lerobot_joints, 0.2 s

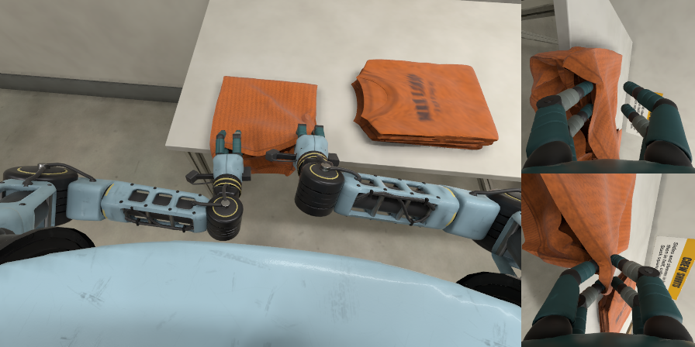R joints 40 37 -84 130 -11 -92 85, 433 -72 902, 81 0 -58, 58 0 81, 1, tips 18 -7 133, 19 10 133, -19 10 133, -19 -7 133. L joints 35 38 -96 124 -37 -96 -81, 414 110 873, 93 12 -36, 35 4 93, 40, tips 19 28 131, 19 -28 131, -19 -27 131, -19 27 131. Torso joints 715. Base. Head 6 66. Camera 112 6 1392, 40 4 -91, 10 -99 0
{"right_j1.pos": 40.3, "right_j2.pos": 36.6, "right_j3.pos": -84.5, "right_j4.pos": 129.6, "right_j5.pos": -10.9, "right_j6.pos": -91.8, "right_j7.pos": 85.0, "right_grip.pos": 1, "right_thumb_x.pos": 18.2, "right_thumb_y.pos": -7.2, "right_thumb_z.pos": 132.6, "right_index_x.pos": 18.6, "right_index_y.pos": 9.7, "right_index_z.pos": 132.9, "right_middle_x.pos": -18.6, "right_middle_y.pos": 9.7, "right_middle_z.pos": 133.0, "right_ring_x.pos": -18.6, "right_ring_y.pos": -6.7, "right_ring_z.pos": 133.4, "left_j1.pos": 35.1, "left_j2.pos": 38.2, "left_j3.pos": -96.0, "left_j4.pos": 123.6, "left_j5.pos": -36.8, "left_j6.pos": -95.8, "left_j7.pos": -80.9, "left_grip.pos": 36, "left_thumb_x.pos": 18.6, "left_thumb_y.pos": 28.0, "left_thumb_z.pos": 131.2, "left_index_x.pos": 18.6, "left_index_y.pos": -28.2, "left_index_z.pos": 131.1, "left_middle_x.pos": -18.6, "left_middle_y.pos": -27.4, "left_middle_z.pos": 131.3, "left_ring_x.pos": -18.6, "left_ring_y.pos": 27.5, "left_ring_z.pos": 131.2, "t1.pos": 714.9, "forward.pos": 0.0, "left.pos": 0.0, "turn_left.pos": 0.0, "pan.pos": 5.8, "tilt.pos": 66.0}

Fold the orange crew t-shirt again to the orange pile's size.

{"right_j1.pos": 40.3, "right_j2.pos": 36.6, "right_j3.pos": -84.5, "right_j4.pos": 129.6, "right_j5.pos": -10.8, "right_j6.pos": -91.8, "right_j7.pos": 85.0, "right_grip.pos": 0, "right_thumb_x.pos": 18.2, "right_thumb_y.pos": 17.7, "right_thumb_z.pos": 117.7, "right_index_x.pos": 18.6, "right_index_y.pos": -26.8, "right_index_z.pos": 108.7, "right_middle_x.pos": -18.6, "right_middle_y.pos": -26.7, "right_middle_z.pos": 108.6, "right_ring_x.pos": -18.6, "right_ring_y.pos": 30.1, "right_ring_z.pos": 107.6, "left_j1.pos": 35.1, "left_j2.pos": 40.3, "left_j3.pos": -95.6, "left_j4.pos": 124.2, "left_j5.pos": -33.4, "left_j6.pos": -92.5, "left_j7.pos": -80.8, "left_grip.pos": 36, "left_thumb_x.pos": 18.6, "left_thumb_y.pos": 28.3, "left_thumb_z.pos": 131.5, "left_index_x.pos": 18.6, "left_index_y.pos": -28.5, "left_index_z.pos": 131.3, "left_middle_x.pos": -18.6, "left_middle_y.pos": -27.8, "left_middle_z.pos": 131.3, "left_ring_x.pos": -18.6, "left_ring_y.pos": 27.6, "left_ring_z.pos": 131.3, "t1.pos": 715.0, "forward.pos": -0.1, "left.pos": 0.1, "turn_left.pos": 0.0, "pan.pos": 5.8, "tilt.pos": 65.9}
